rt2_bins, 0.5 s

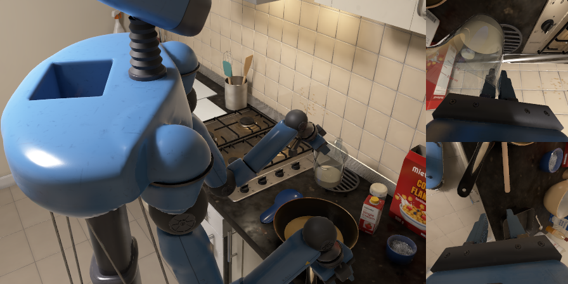R 473 -151 185, 39 10 -91, 82 40 40, 42. L 600 404 210, 61 28 -74, -32 94 10, 12. Base. Camera 108 -810 1066, 6 84 -55, 100 -8 -2

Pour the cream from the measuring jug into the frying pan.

0 128 128 128 128 128 128 140 84 83 138 158 98 176 254 128 128 128
